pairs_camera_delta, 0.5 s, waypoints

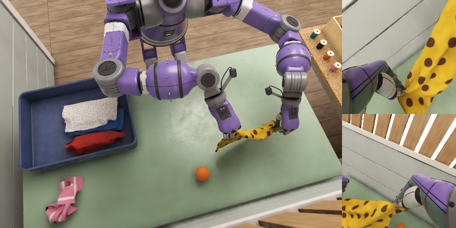R 207 55 775, 28 45 85, 33 78 -53, 0, tips 12 46 124, 21 49 125, 2 50 127, -12 47 122. L 436 57 939, 0 37 93, -19 -91 36, 0, tips 13 -39 125, 20 -51 126, 3 -50 125, -13 -47 122. Base. Camera 1040, 1 -37 -93

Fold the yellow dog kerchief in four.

R: position x=+3 y=+13 z=+19 rotation rx=-0.4 ry=-1.0 rz=-1.6 thumb thumb_x=+6 thumb_y=+27 thumb_z=-12 index index_x=-2 index_y=-17 index_z=-8 middle middle_x=+3 middle_y=-10 middle_z=-6 | L: position x=+7 y=+13 z=+13 rotation rx=-0.2 ry=+0.1 rz=-0.1 thumb thumb_x=+4 thumb_y=-29 thumb_z=-13 index index_x=+0 index_y=+19 index_z=-8 middle middle_x=+1 middle_y=+7 middle_z=-4 ring ring_x=+0 ring_y=-1 ring_z=+0 | base forward=+0 left=+0 turn_left=+0.0
